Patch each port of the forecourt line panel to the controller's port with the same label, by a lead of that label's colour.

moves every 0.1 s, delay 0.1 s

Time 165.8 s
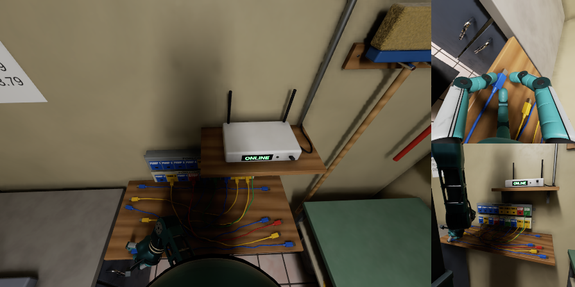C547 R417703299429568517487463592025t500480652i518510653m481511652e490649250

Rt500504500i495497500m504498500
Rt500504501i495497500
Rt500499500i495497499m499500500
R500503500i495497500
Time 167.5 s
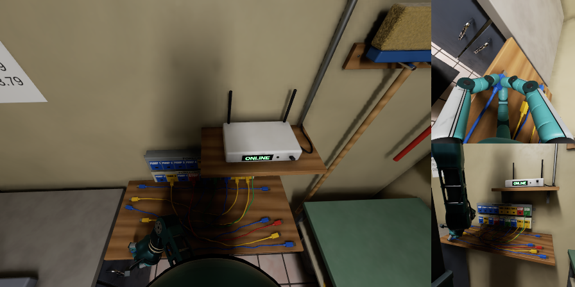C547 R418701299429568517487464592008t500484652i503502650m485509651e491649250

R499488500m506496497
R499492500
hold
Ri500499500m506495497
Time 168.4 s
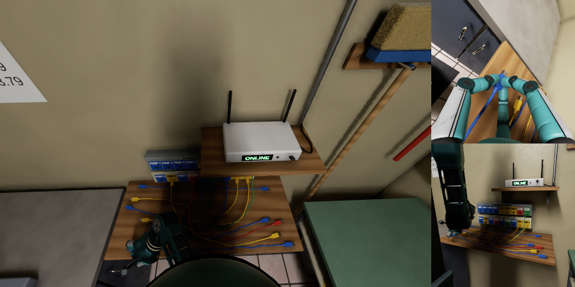C547 R418695299429568517487464592008t500484652i503502650m485508651e491649250

R501492519501507501500i493495495m514490491
R502486530501512502500i494495496m514490492
R503482535501516503500i495496496m513489491
R504482535501518503500i495496496m513489491
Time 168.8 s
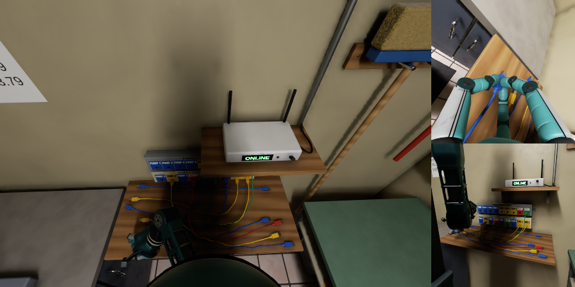C547 R418692307430567524496463593006t500485651i502501650m486508651e490649252

R506483534502518503500i495496496m513489491
R508483533502518503500i495496497m513489492
R509483534502519504500i495496497m513489492
R510484535503519504500t500513493i495496497m513489491
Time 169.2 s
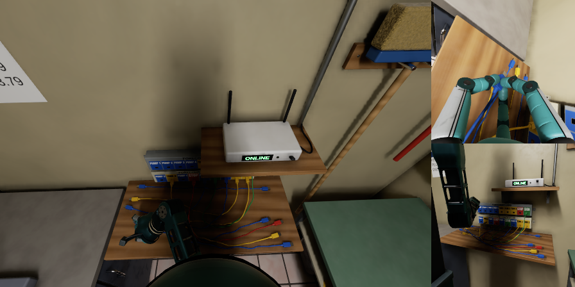C547 R421684321435563542520461590007t500485651i503501650m486508651e490649254

R512485536503518504500i496496497m513488491
R515486536504518504500i496496497m513488491
R517488536504519504500i496496497m513488491
R519490534504519503500i496496497m513488491
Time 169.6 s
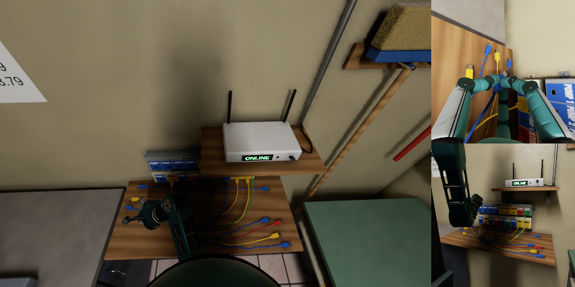C547 R426677336445558560545460580006t500485651i503501650m486508651e490649255

R521493532504518503500i496496497m513488491
R522496529505518503500i496496497m513488491
R524501526504518502500i496496497m513488491
R526506521504518502500t499514492i495495497m514487490
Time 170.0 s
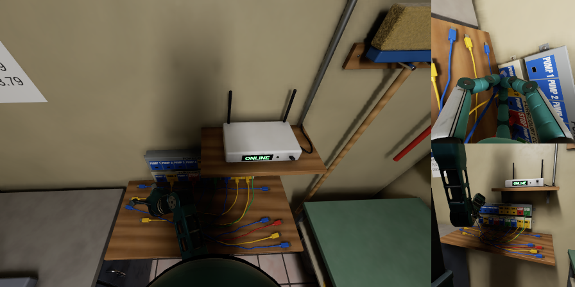C547 R435673350461552576566458563006t500485651i503501650m486508651e491649256

R527511515503519501500i496496497m513487491
R526516509503519501500t499515492i495495497m514486490
R525520504502519501500i495495497m514486490
R524524500501518500500t499516491i494494496m516485489
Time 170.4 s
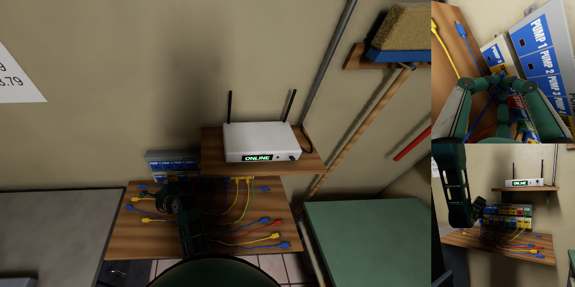C547 R447676357481548586580457541006t500485651i502501650m486508651e492649253

R521526499500517500500t499514492i496496497m513487491
R517526500500515500500i496496497m513487491
R512520502500511500500i496496497m513487490
R506512502500506500500t499514492i497496497m513486490
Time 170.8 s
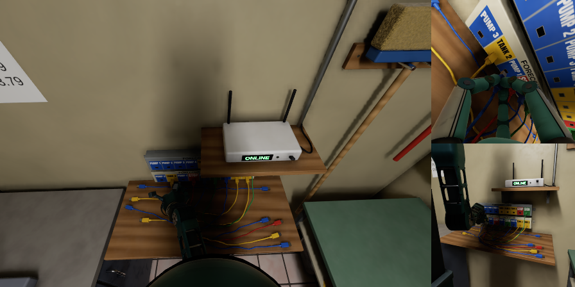C547 R456686358502547588588457521006t500485651i502501650m486508651e493650249

R502505502t499514492i497496497m513486490
Ri496496498m513486491
Ri496496498m513486491
Rt499515492i496496498m513486491
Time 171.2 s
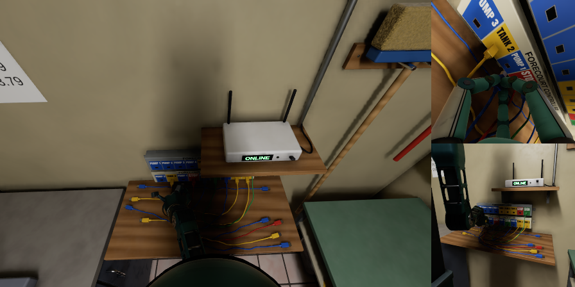C547 R458689358507547588589457516006t500485651i503502650m486508651e493650249

Rt499515492i497496497m513486490
R500501503498501500500t499515492i497497497m513486490
R499501507497502500500t499515492i497497497m513486490
R499501512496503501500t499515492i496496498m513486491
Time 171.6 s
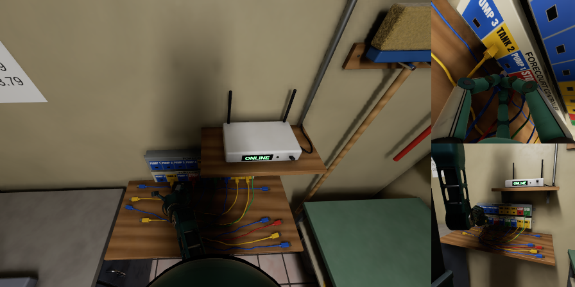C547 R458689359508548587589458516006t500485651i503502650m486508651e493650249

R499502515495504501500t499515492i496496498m513486491
R500502514495503501500t499515492i496496498m513486490
R500501512t499515492i497497498m513485490
R500501508t499515492i497497498m513485490
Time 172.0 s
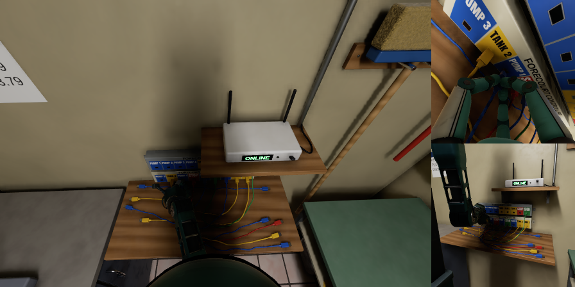C547 R458689364510554584590460514006t500485651i502501650m486508651e490649256

R500501505t499515492i497497498m513485490
R500501505t499516490i495496496m515484488
R500501505t499518489i493494495m517483486
Rt499520488i491493494m519481485
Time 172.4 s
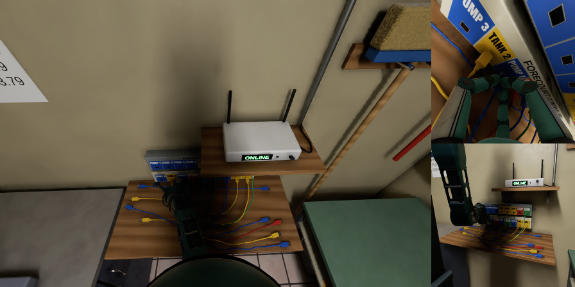C547 R458689366510554584590460515006t500485650i503501650m486508650e490648259

Ri492494495m519481485
R500502504t499518490i493494496m518482486
R500502506t499517490i494495496m517482486
R500502508t499517490i494495496m517482487
R500502509t499517490i495495496m516483487
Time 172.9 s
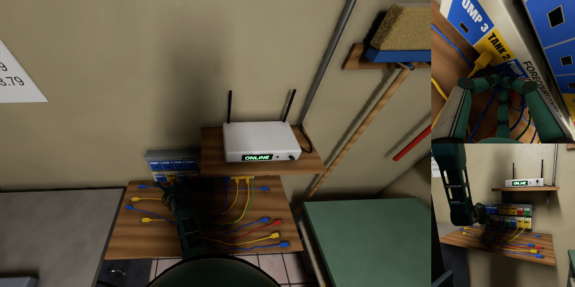C547 R458689366510554584590460515006t500485650i502501650m486508650e490648259

R500503511t499517491i495496497m516483488
R500503512t499516491i495496497m516483488
R500503514t500513494i486492489m517490491
hold
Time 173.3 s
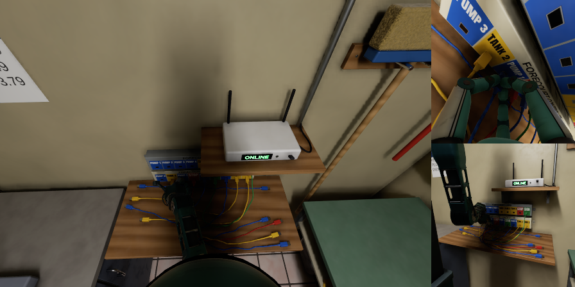C547 R457689367510554583590460515006t500486650i502501649m486508650e489648261

hold
Ri488493491
Ri491495494
Rt500510495i493496496m513492493
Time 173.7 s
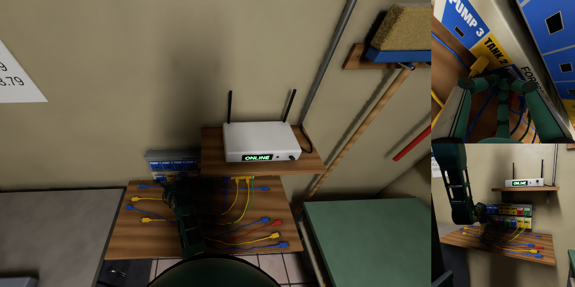C547 R457689368510554584590460515005t500485651i499500647m486508650e489648261

R501503502t500504498i498499498m505497498
R501503500t500499500i501500500m499500500
R501504499t500499500i501501500
R501504498501500500500t500498500i502501500m499501500
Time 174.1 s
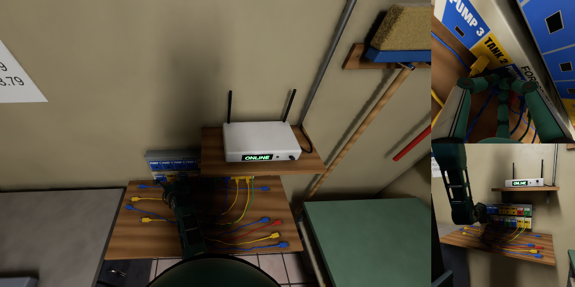C547 R457689368510554584590460515006t500484651i500500647m485508651e489648260

R501506492507499499500t500498500i502501500m498501500
R501509485513498498500t500498500i503502500m498501500
R501511480516497498500t500498500m498501500
R500511480516497498500m500500499
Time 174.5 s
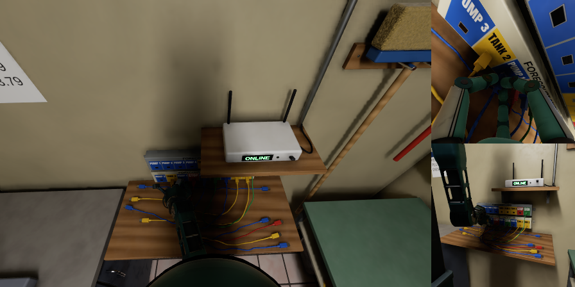C547 R458690365510546588590458512012t500481651i504502648m483510651e491649255

R500510484516497498500i498499498m502499499
R500509488516496498500t500500501i506503503m499500502
R500506494515497498500t500502501i507504504m500500502
R500504497512498498500m501499502
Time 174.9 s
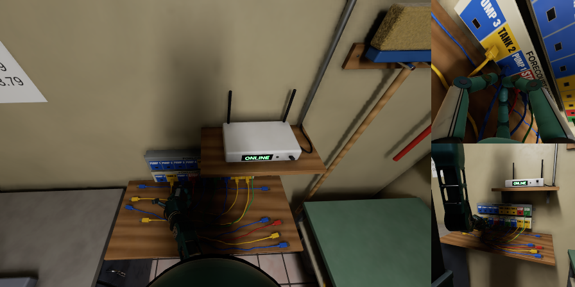C547 R457693359507524597588453506015t500480651i507504649m484509651e493650247

R500503500511498498500t500504501m503498501
R501503500508499498500t500504501m504498500
Rt500504500m505497499
R501502501t500506500m505497500
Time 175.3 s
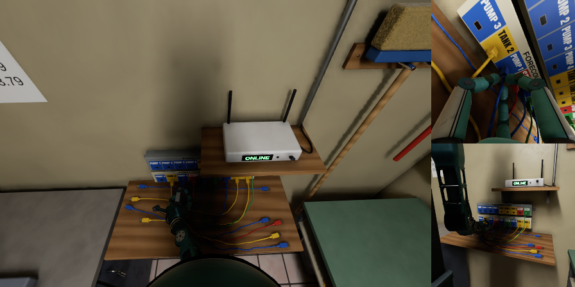C547 R458693358505510599587450500015t500484653i512507652m485508653e493650247

Rt500505500m504498500
Rt500505500m504498500
R500502501t500506500m505497500
Rt500506500
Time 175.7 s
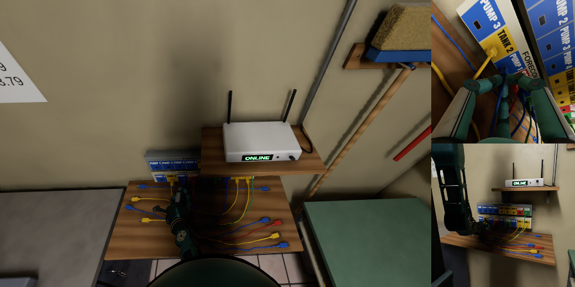C547 R458693358505509599586450500007t500490653i513507652m490506653e493650247

Rt500506499m505497499
Rt500502499m507496499
Rt500504498i499500500m504497498
Rt500511494i490494495m513492492
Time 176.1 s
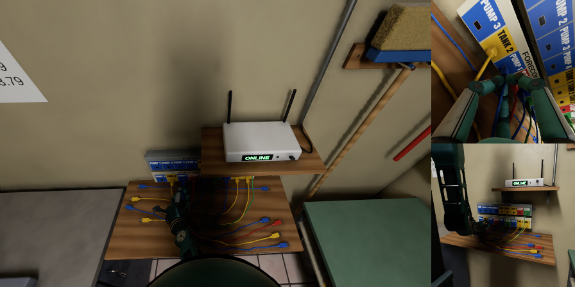C547 R458693358505509599586450500004t500493654i513507652m492505654e493650247

Rt500519489i481489488m521488484
Rt500522487i478487485m526485480
Ri479488485
Rt500521487
hold
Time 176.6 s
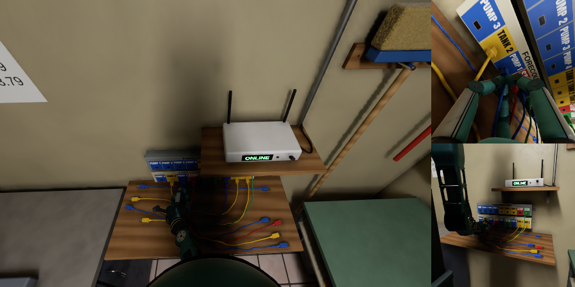C547 R458693358505509599586450500000t500494653i510506651m493504653e493650247

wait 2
R500503502
R500503503
R501502506
R501502510
R501502513t500521487m525486480
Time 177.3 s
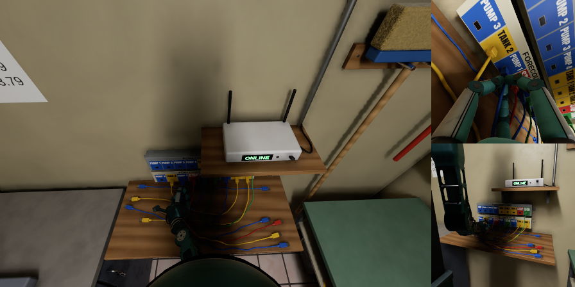C547 R458693359505509599586450500000t500494653i510506651m493504653e493650248

R500501516t500517490i484491490m520488485
R500501518t500513493i489494494m515491490
R500502517t500508496i495497497m509495494
R500500516t500508497i495497498m509495495
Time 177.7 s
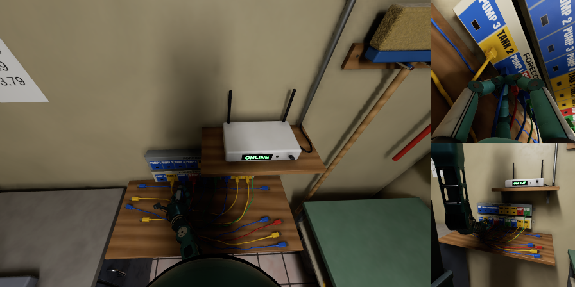C547 R458693362505509599586450501000t500494653i510506651m493504653e492650251

hold
Ri495497499
hold
R500500514
R501500508
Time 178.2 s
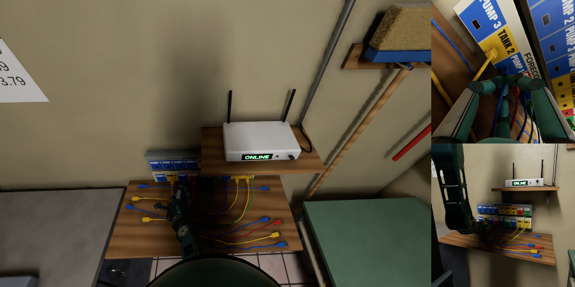C547 R458693363505509599586450501000t500495653i511506650m493504653e492650252

R501500503m508495496
R501500501t500502498i498499500m503498497
R501501499t500492499i504502501m495503499
R501501497t500486499i508504502m489506500
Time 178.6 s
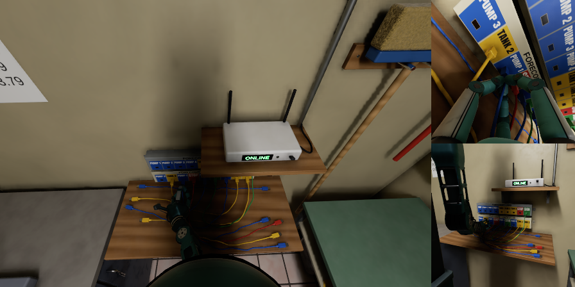C547 R458693360505509599586450500001t500494654i511506650m493504653e493650249

R501502495t500486499i509505502m488507500
R501503491t500488499m492505500
R500503489t500494499i501500500m498501500
R499500491500499500500t500493500i503502500m496502500
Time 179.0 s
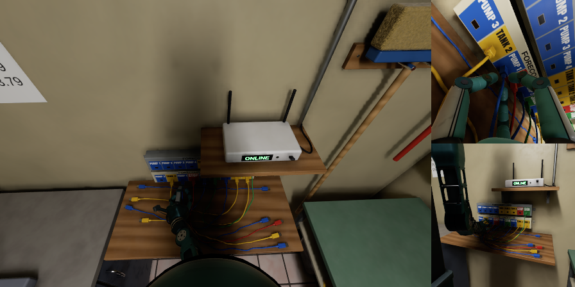C547 R458693358505509599587450500025t500478652i518511652m482510652e493650247

R498496493499497500500t500494500
R494489493497493500500m496502500
R489484492495489500500t500498500
R486483494494486499500t500502501m499500500
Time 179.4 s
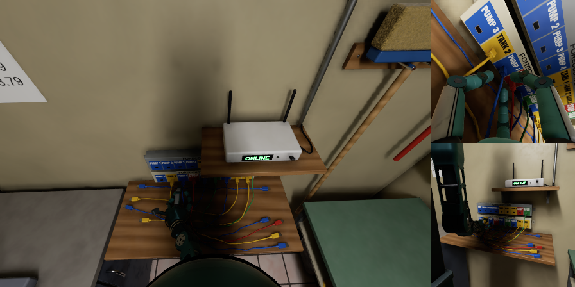C547 R457690355500511599586450505035t500471652i521512652m479512652e495650242

R483485497493484498500t500504501
R481488500492484497500
R480490502492483497500t500503500
R480493502493483496500
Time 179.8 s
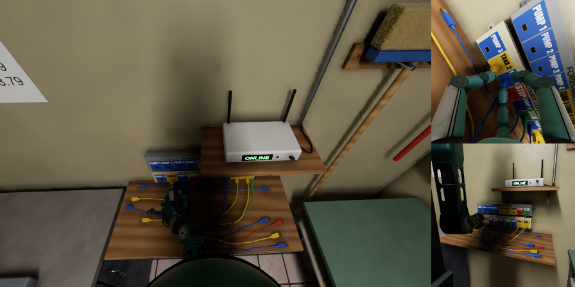C547 R449684353480521596582450528034t500474653i521512652m478513652e496650242

R480495501493483496500
R480496501492483495500
R480497501492483495500
R480498501493483494500
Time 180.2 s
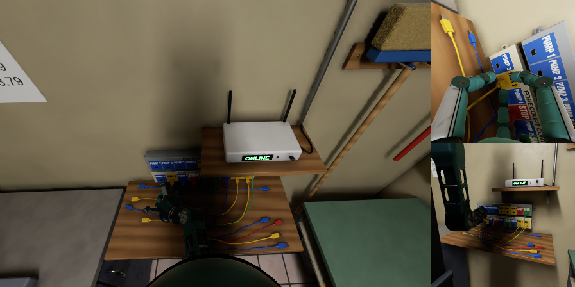C547 R441681353460532586569450552033t500476652i521512652m478513652e493650249

R480499500493483494500
R480500500493484494500
R480501500494484493500
R481501500494483493500
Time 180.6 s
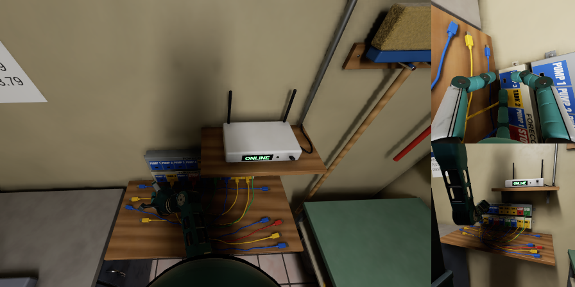C547 R432680353444544570551451571033t500476652i521512652m478513652e490648261

R481500500494483493500
R482501500495484493500
R482502501496484492500
R481502502496484492500
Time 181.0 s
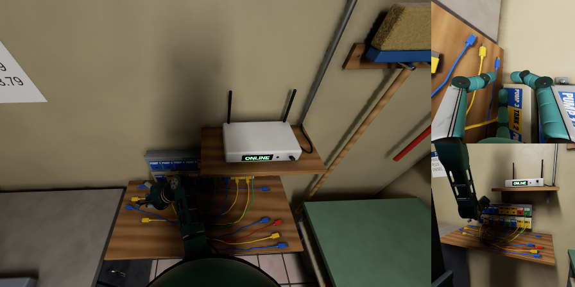C547 R424681352435555552528453584033t500476652i521512652m478513652e486644274

R480501503496484492500
R479502503496484493500
R480503504497486493500
R485503504498491495500
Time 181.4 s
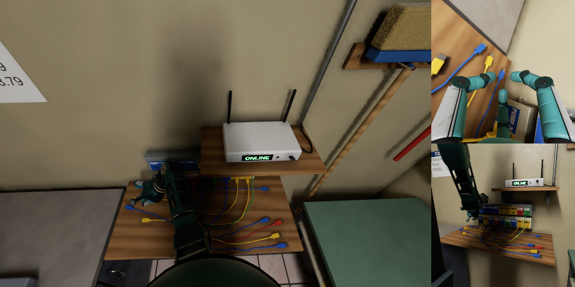C547 R416681353431565534503456590033t500476652i521512652m478513652e479636287

R491503503499495498500
R497502501500498499500
hold
hold
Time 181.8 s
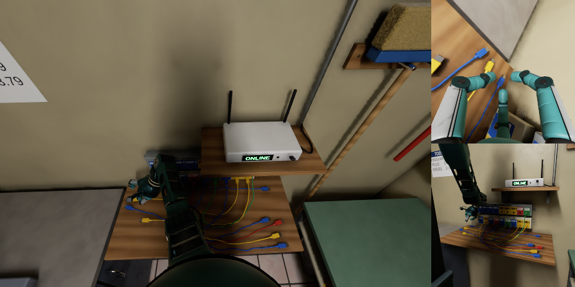C547 R412682354432568526492458590033t500476652i521512652m478513652e475630294

hold
R500502500
R499507500e500505500
R500514500e500513500
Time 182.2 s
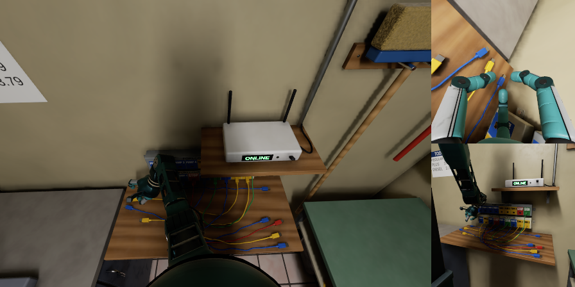C547 R412682354432568526492457590033t500476652i521512652m478513652e474630294

R500522500e500520500
R500526501e500522501
R500527501e500522501
R500522501e500522500
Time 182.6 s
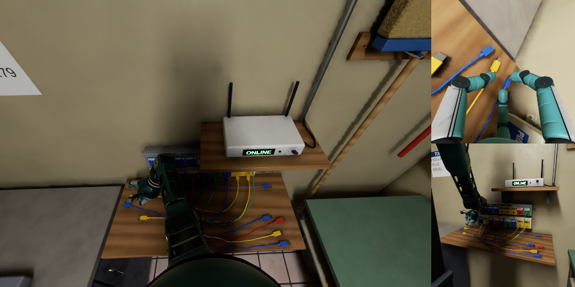C547 R411683354432568526492457590033t500476652i521512652m478513652e474629294

R500514500e501519499
hold
hold
hold
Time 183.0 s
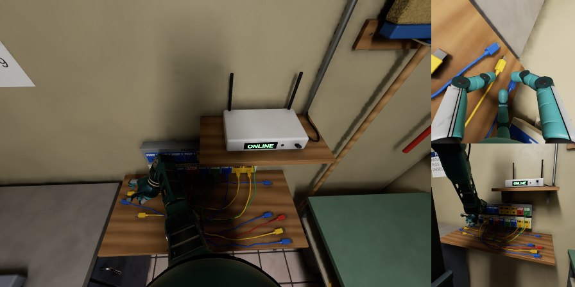C547 R411682354432568526492457590033t500476652i521512652m478513652e474630293

hold
hold
R498502501
R495503501500499500500
R487506501
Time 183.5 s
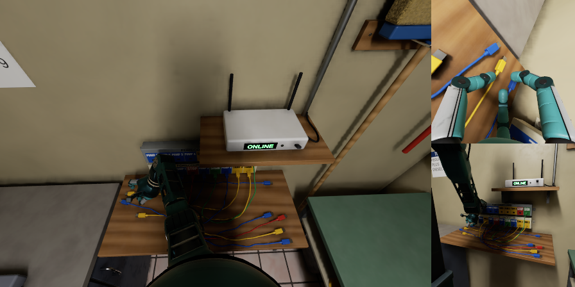C547 R411682354432568526492457590033t500476652i521512652m478513652e474630294

R480509502500498501500
R478511503
R481512503500498500500
R488513502
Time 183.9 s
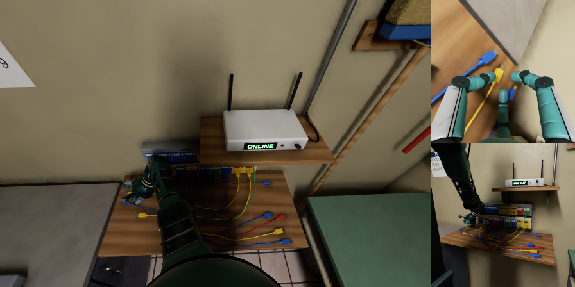C547 R403686355431568525490457590033t500476652i521512652m478513652e470625298

R494512501
R498509500
Rt500503500i498499500m502499500
R500504501t500504500i496498500m504498500
